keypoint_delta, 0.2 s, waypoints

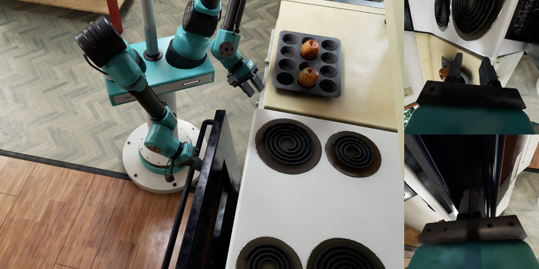R 10 1156 680, 76 64 -16, -62 77 15, 0. L 206 967 883, 64 62 -46, -63 76 14, 36. Camera 1987, 1 82 58, 100 -2 0

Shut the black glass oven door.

R527492493504496500498504501 L500500500
